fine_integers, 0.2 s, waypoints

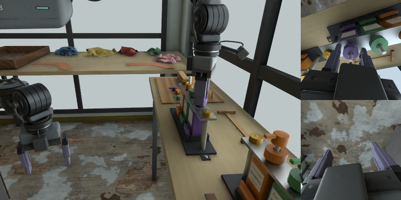R 391 24 751, 0 0 -100, 0 -100 0, 94. L 496 459 940, 0 0 -100, -71 70 0, 46. Base. Camera 938 128 1163, -85 34 -40, 37 93 1
39090,2371,75067,31413,3,-3,9400,49610,45949,93990,-12086,28970,-27,4553,0,0,0

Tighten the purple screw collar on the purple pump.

39099,2378,75073,31413,12,-4,9400,49586,45991,93963,-18741,25179,-16,4553,4,-5,0
